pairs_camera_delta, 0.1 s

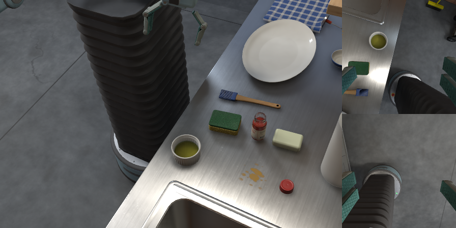R -623 -130 1258, 10 63 77, -87 -33 38, 120. L 3 -195 1003, -17 82 54, -96 -26 9, 120. Camera 1027, -10 -63 -77

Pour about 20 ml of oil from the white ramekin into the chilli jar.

R: position x=+3 y=+16 z=+19 grip=+1 | L: position x=+4 y=+16 z=+21
